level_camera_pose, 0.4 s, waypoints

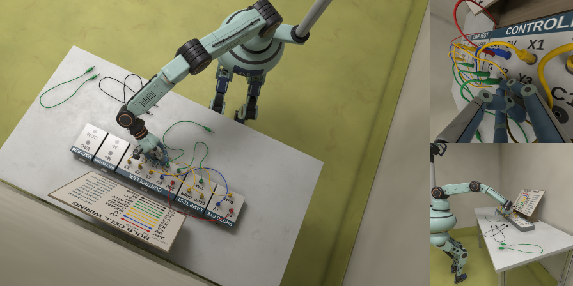R -52 1465 372, 57 59 -58, -40 81 43, 15, tips 0 28 100, 4 3 145, -13 5 146. Base. Camera 1531, 11 95 30, 99 -11 0
R487866343557559442460581543015t500500500i500500500m500500500 B500500500

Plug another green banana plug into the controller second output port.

R486867344557559443460581544018i503501501m501503501
